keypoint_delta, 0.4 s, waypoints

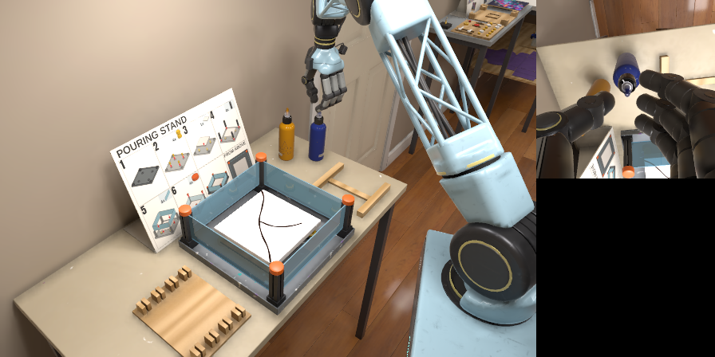R 161 677 1248, 0 100 0, 65 0 -76, 25, tips 0 -25 175, 30 24 178, 0 23 178, -30 24 178. Base. Camera 897, 0 62 78, 100 0 0

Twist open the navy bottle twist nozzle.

R499534500498500503504500496t500500500i500500500m500500500r500500500 B500500500
